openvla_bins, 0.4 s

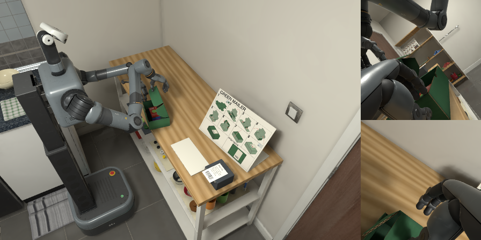R -138 -200 1685, -8 72 69, 95 -16 27, 54, tips 17 8 124, 26 79 125, 6 78 125, -15 79 121. L -256 -142 1800, 30 93 19, -38 -7 92, 24, tips 16 -27 123, 25 -67 125, 6 -67 125, -13 -41 67. Base. Camera 2113, 0 -70 -71

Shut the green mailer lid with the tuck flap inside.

132 129 130 128 128 128 124 128 132 128 128 128 128 128 128 128 128 128 128 128 128 128 128 128 128 53 128 128 128 128 128 128 128 128 128 128 128 128 128 128 128
